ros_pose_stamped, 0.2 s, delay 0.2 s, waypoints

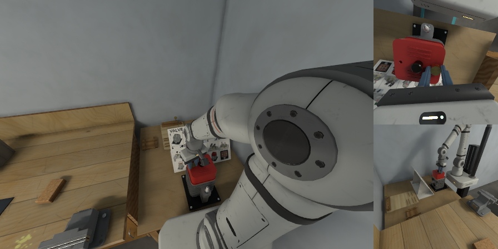R 334 31 243, 1 0 -100, -31 95 0, 25. Base. Camera 6 132 785, 75 -16 -64, -21 -98 0
pose: {position: {x: 0.3342, y: 0.0309, z: 0.2426}, orientation: {x: -0.155, y: 0.988, z: 0.001, w: 0.003}}
gripper: {position: 0.0249}
base: {forward: 0.0000, left: 0.0000, turn_left: 0.000}

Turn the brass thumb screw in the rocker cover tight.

pose: {position: {x: 0.3352, y: 0.0303, z: 0.2442}, orientation: {x: -0.156, y: 0.988, z: 0.002, w: 0.003}}
gripper: {position: 0.0339}
base: {forward: -0.0003, left: 0.0000, turn_left: 0.000}
